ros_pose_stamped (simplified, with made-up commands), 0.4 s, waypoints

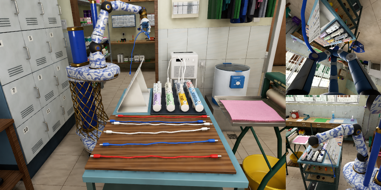R 414 269 1215, 48 -49 -73, 71 71 -1, 0, tips 0 -9 148, 5 3 146, -7 6 149. Base. Camera 1309 -1210 1345, -51 78 -37, 84 53 -4
pose: {position: {x: 0.4139, y: 0.2694, z: 1.2154}, orientation: {x: 0.355, y: 0.860, z: -0.146, w: 0.337}}
gripper: {position: 0.0000}
thumb: {thumb_x: 0.0000, thumb_y: -0.0087, thumb_z: 0.1477}
index: {index_x: 0.0051, index_y: 0.0029, index_z: 0.1462}
middle: {middle_x: -0.0074, middle_y: 0.0056, middle_z: 0.1488}
base: {forward: 0.0000, left: 0.0000, turn_left: 0.000}

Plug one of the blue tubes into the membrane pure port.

pose: {position: {x: 0.4144, y: 0.2697, z: 1.2151}, orientation: {x: 0.355, y: 0.860, z: -0.145, w: 0.337}}
thumb: {thumb_x: 0.0000, thumb_y: 0.0001, thumb_z: 0.1432}
index: {index_x: -0.0016, index_y: -0.0010, index_z: 0.1420}
middle: {middle_x: 0.0036, middle_y: -0.0021, middle_z: 0.1419}
base: {forward: 0.0001, left: 0.0143, turn_left: -0.041}
